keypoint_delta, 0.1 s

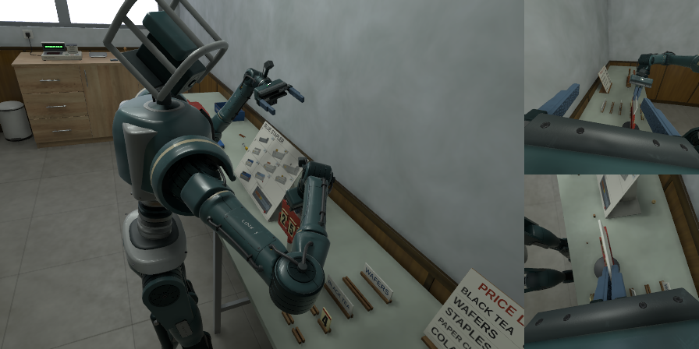R 153 570 805, -5 85 52, 91 -18 38, 3. L 109 346 1085, 57 18 -80, -82 25 -52, 110. Base. Camera 1658, 4 50 87, 100 -7 0

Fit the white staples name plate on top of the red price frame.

R513499505487501493479506490 L500500500 B500500500
